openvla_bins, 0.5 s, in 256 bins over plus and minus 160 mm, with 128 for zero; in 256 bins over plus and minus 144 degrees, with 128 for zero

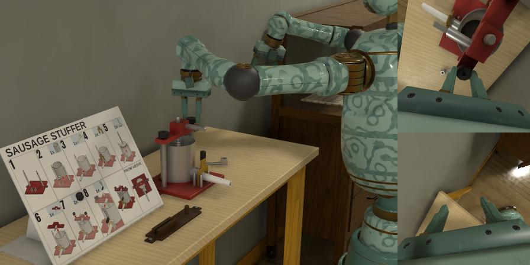R 238 -228 2367, -30 85 44, 92 15 35, 71. L -22 -44 1882, 0 95 32, -96 -9 27, 30. Base. Camera 727, 0 -95 -31

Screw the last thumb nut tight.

128 128 128 128 128 128 165 129 128 127 128 178 145 0 128 128 128
